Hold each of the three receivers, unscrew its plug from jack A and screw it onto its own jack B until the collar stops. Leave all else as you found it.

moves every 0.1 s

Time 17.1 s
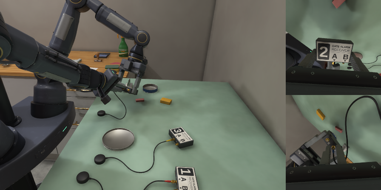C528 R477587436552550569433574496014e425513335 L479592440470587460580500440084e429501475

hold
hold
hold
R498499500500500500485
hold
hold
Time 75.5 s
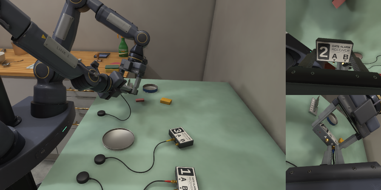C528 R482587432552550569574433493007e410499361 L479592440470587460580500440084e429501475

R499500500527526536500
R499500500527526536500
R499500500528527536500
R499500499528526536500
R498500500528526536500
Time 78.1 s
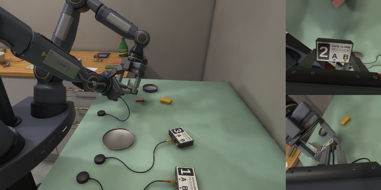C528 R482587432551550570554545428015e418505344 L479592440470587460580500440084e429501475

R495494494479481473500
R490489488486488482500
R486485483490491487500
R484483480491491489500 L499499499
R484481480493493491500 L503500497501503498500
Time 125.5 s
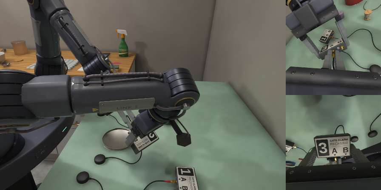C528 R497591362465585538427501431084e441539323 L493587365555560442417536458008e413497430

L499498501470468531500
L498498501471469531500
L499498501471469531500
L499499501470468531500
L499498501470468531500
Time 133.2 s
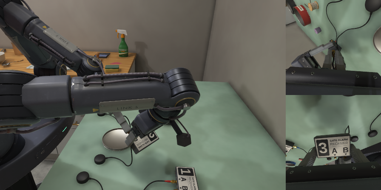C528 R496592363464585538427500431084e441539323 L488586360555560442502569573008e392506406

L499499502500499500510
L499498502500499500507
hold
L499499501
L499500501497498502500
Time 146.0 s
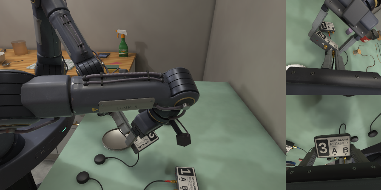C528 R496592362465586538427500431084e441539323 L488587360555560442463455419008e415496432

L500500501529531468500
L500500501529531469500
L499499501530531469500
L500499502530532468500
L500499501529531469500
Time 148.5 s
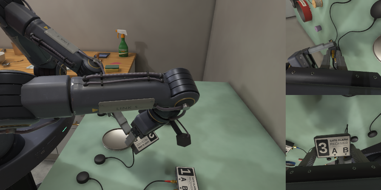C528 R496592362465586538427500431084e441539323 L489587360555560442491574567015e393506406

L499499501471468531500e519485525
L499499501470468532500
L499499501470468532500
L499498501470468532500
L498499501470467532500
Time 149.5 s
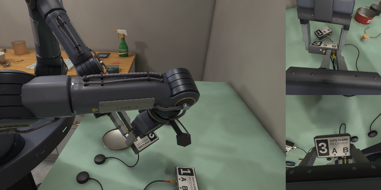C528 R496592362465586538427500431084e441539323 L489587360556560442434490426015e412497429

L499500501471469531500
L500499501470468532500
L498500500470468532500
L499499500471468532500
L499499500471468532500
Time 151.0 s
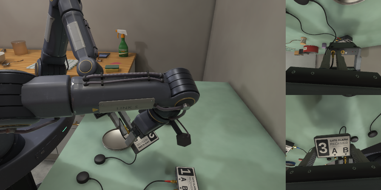C528 R496592362465586538427500431084e441539323 L489587360555559442574497567015e426498444

hold
hold
L500499501500500499500
hold
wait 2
L498500500500500500485
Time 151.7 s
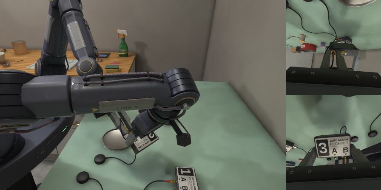C528 R496592362465586538427500431084e441539323 L489586360556559442573499569015e426498444

hold
hold
hold
hold
hold
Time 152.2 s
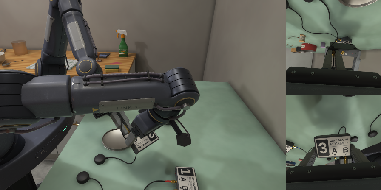C528 R496592362465586538427500431084e441539323 L489587360556559442572499569008e426498444

L499499501505507494500
L499499501517519482500
L499499501526528472500
L499499500529531468500
L499499501530533467500
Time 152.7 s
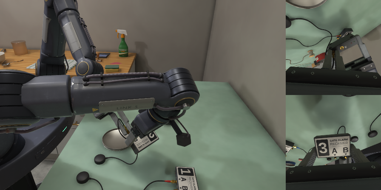C528 R496592362465586538427500431084e441539323 L489587360556559442583454532008e423497440

L499499501530533468500
L499499501529532469500
L499500501530532468500
L499500501529532468500
L499499501529532469500
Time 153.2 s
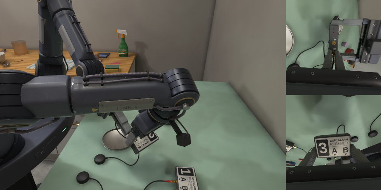C528 R496592362465586538427500431084e441539323 L488587360555559441529420447008e419497436

L499499501529531469500
L500499501530532468500
L499500501530532468500
L500499501529531469500
L500499501529531469500
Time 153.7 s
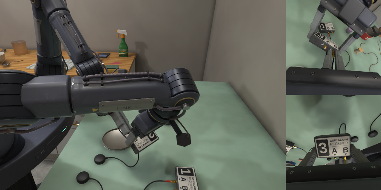C528 R496592362465586538427501431084e441539323 L488587360555560442457460419008e415497432

L500499501530532468500
L500499502529532469500e489502487
L500499502530532468500
L500499501529531468500e487503483
L500499501530532468500
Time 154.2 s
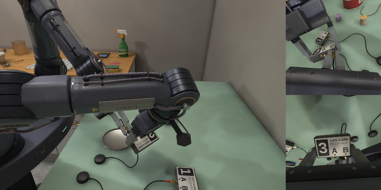C528 R497591362465586538427501431084e441539323 L488587360555560442417539460008e408497425

L500499501529531469500
L500500501529532468500e479510473
L500499501529532468500
L500499501530532467500
L500499501529531468500
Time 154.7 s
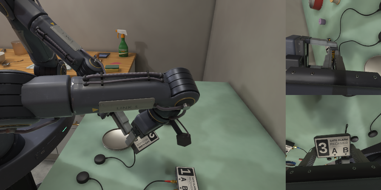C528 R497592362465586538427501431084e441539323 L489587360555560442461580546008e398502413

L500499501529531468500e479519470
L500499501524526474500
L500499501513513486500
L500499502503503496500
L500499502
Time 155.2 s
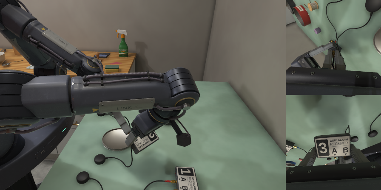C528 R497591362465585538427501431084e441539323 L489587360555560442502569573008e391508404

hold
L500499501499499500510
L500499501499499500507
hold
hold
L499499501494494507500
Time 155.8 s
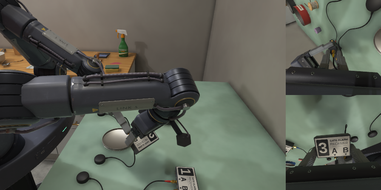C528 R496592362465586538427500431084e441539323 L489587360556559442502569572017e391508404

L499499501483481519500
L499499501474471528500e517486521
L499500501470468531500
L498500501470468532500
L499499501470468532500
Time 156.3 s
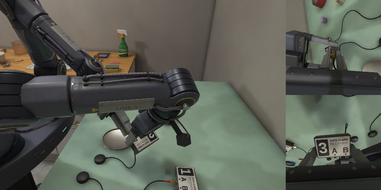C528 R496592362465586538427501431084e441539323 L489587360556560442441577523015e400501415

L499499501471468531500
L499499501470468532500
L498499501470468532500
L499499501471468532500
L498500501471468532500
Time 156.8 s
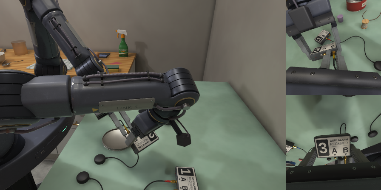C528 R496592362465586538427500431084e441539323 L489587360556560442419523446015e410497427

L499500501471468531500
L499499501470468531500
L499499501470468531500
L499499501470468532500
L499499500470469532500
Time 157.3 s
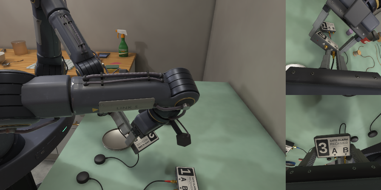C528 R496592362465586538427500431084e441539323 L489587360556560442473447419015e415496433

L499499500470469531500
L498499501471469531500
L498499501470468532500
L499499501471468531500e506501504
L499500500471468532500
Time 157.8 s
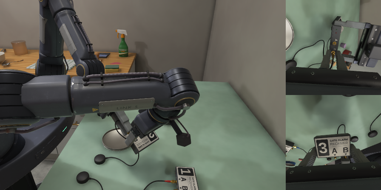C528 R496592362465586538427500431084e441539323 L489587360555559442551420467015e419497437

L499499500470468532500
L500499501471468531500
L499499501471468531500
L498499500471468531500
L499499501471469531500
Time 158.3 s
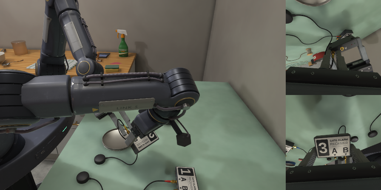C528 R496592362465586538427500431084e441539323 L489587360556560442583467546015e424498441

L499499501476474526500e510503508
L500499501488487513500
hold
L499499500500500500500
hold
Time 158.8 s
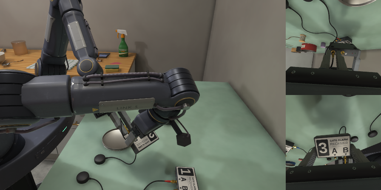C528 R496592362465586538427500431084e441539323 L489586360555560442573499569015e427498444

hold
L499500501500500499485
hold
hold
hold
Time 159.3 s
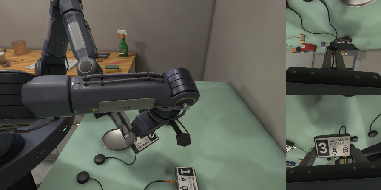C528 R496592362465586538427500431084e441539323 L489587360556559442573499569008e427498444

hold
hold
L499499501505506495500
L499499501516518482500
L499499500525528472500
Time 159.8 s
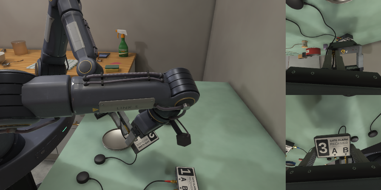C528 R496592363465586538427500431084e441539323 L489587360555559441581476553008e426498443

L499499500528530470500
L499499501529531469500
L499499501529532469500
L499500501529532469500
L499500501528531469500
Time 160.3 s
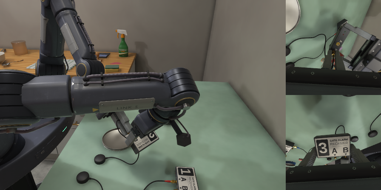C528 R496592362465586538427500431084e441539323 L489587360555560442560423478008e421497438

L499500501529531469500
L499499501529531469500
L499499501528530470500
L500499501529531469500
L500499501529532468500
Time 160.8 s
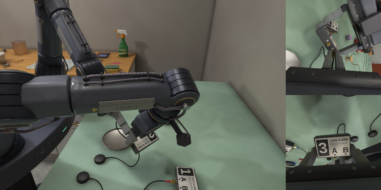C528 R497592362465586538427500431084e441539323 L489587360555560442485439422008e416497434

L500499502529532469500
L500500502528531469500e491501489
L500499501528530469500
L499499501528530469500
L500499501529531469500
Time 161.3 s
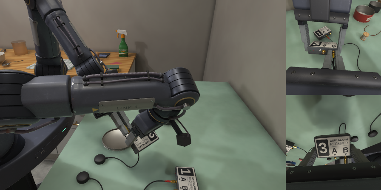C528 R496591362465586538427501431084e441539323 L488587360555560442423509437008e411497429

L500499502529531469500
L500499502529530469500
L500499501528530469500e483506479
L500499501529531469500
L500499501529531469500e480510474
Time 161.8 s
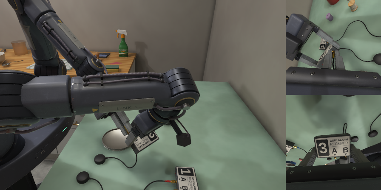C528 R497592362465585538427501431084e441539323 L489587360555560442426567499008e404499420

L500499501528530469500
L500499501523525474500
L500499501512513487500
L500499501504504496500
hold
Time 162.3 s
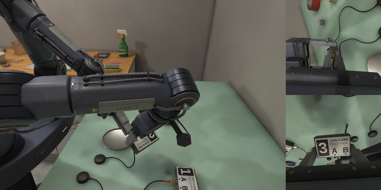C528 R497592362465585538427501431084e441539323 L489587360555560442460580544008e397503411

hold
L499499501500500500510
L499499501500500500507
hold
hold
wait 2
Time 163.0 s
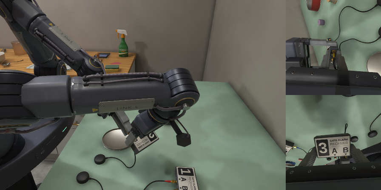C528 R496592362465586538427500431084e441539323 L489587360555560442460580544015e397503411

L499499501494493506500
L498499501482481519500
L498499501473471528500
L499499502469467532500
L498499501469467533500
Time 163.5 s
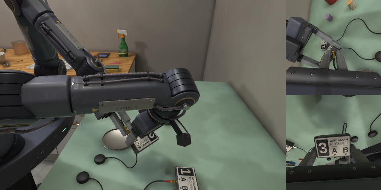C528 R496592362465586538427500431084e441539323 L489587360556559442425566496015e403499420

L498499501470467533500
L496496503474472528500
L492491508482481519500
L489486512489488512500
L487484514491491509500
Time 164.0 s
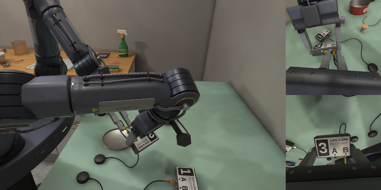C528 R496592362465586538427500431084e441539323 L486583363555560442420518442015e408495432

R501500502499498498500 L486482519492491509500
R506501505498492495500 L485478527493492508500
R511502509498487493500 L486475533494494506500
R513503511498485492500 L488475539
R513503510497485491500 L490478538
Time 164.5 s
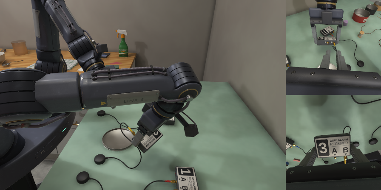C528 R501593365467589530440505420084e444540329 L479572378555560442427501431015e403491458

R513503509497485490500 L492481533
R514503509498484490500 L493486524
R514503510498484491500 L496493512
R514503510498484491500
R514503509497485490500
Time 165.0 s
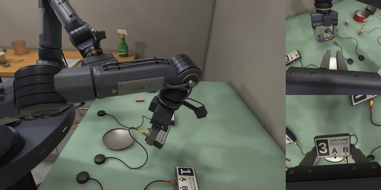C528 R508595370475595519464509407084e447541338 L477566388555560442427501432015e400493475

R514503509497485490500
R514503510498484491500
R514502510498484491500
R514502510498485491500
R514502510497485490500
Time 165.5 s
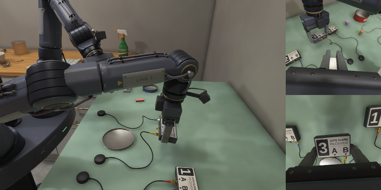C528 R517597376488599509496509400084e449542345 L477566388555560442427501432015e400493475

R515502510498484490500
R515503510498484491500
R515504511498485491500
R515510512498486491500
R516520512498487492500
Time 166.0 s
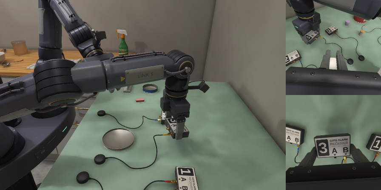C528 R525600382504600504526503404084e450543350 L477566388555560442427501432015e400493475

R514527511499490494500
R510527508e507519505
R505523505e506517504
R503516503e504513504
R501508501
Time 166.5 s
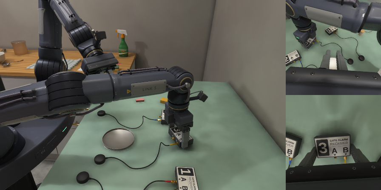C528 R530613386508600504535500406084e453551353 L477566388555560442427501432015e400493475

hold
hold
R499500500
hold
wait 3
L498499499
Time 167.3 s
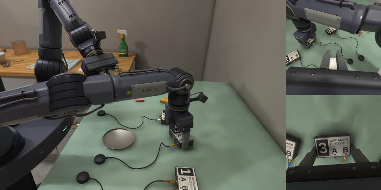C528 R531614386508600503535500406084e453552354 L477566388555560442427501432015e400493475

hold
hold
hold
R499500500500500500520
hold
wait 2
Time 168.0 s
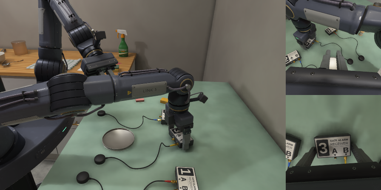C528 R531614386508600503535500406094e453552354 L477566388555560442427501432015e400493475

R499499500500500499500
L498500499
R498492499 L498500494501502499500
R498479499 L498501482502507497500
R497466496500501500500 L498502472503511496500
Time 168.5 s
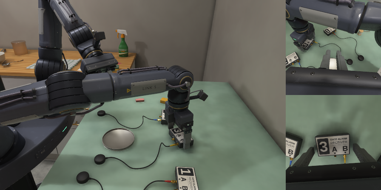C528 R531610386509600503535500406104e453550354 L477566384554560440424504435015e402492472

R496460489500502501500 L497503466502514496500
R494464478500505501500 L496503463500516496500
R493481465500509502500 L496502463497515498500
R492494453499513503500 L496501463494514499500
R492500449499514503500 L496500465491513500500
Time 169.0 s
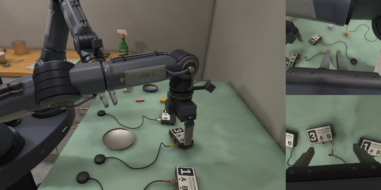C528 R528597372506600502522500403104e450543347 L476568366540556427410507457015e420495467

R492500450499514503500 L497500469488511500500
R492500450500513503500e496503475 L499499474487508500500
R493501451500513503500e497506478 L500498480488506500500
R493501457499512503500e498506484 L499498490
R494500470499508502500
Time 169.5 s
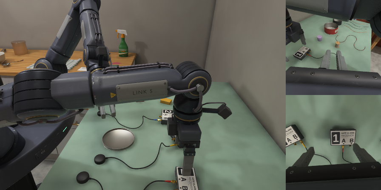C528 R526598346501600500498500400104e447543334 L476568354529541414405500468015e438505470

R496499485500504501500 L497499500
hold
hold
hold
hold
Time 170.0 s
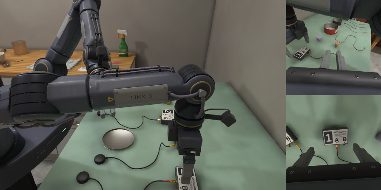C528 R525598342500600500495500400104e447543333 L476568354529541414405500468015e438505470

R500510497
R502521494
R502530494500501500500
R501530497 L499500500499500500500
R499526499
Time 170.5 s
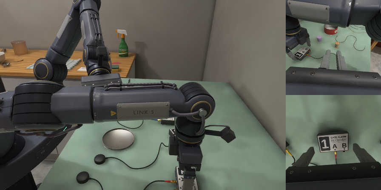C528 R526607340500600500494500400104e448548331 L476568354529541414405500468015e439505470

R499518500
R499508501
R498502500
hold
R499499500
